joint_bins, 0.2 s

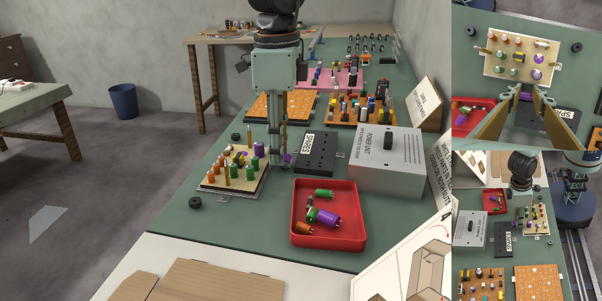R joints 41 53 97 0 30 -132, 651 -532 43, 0 0 -100, 100 3 0, 33. Torso joints 160. Camera -7 -659 417, 82 32 -48, 32 -94 -9

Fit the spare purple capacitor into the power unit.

128 125 125 128 134 121 40 128
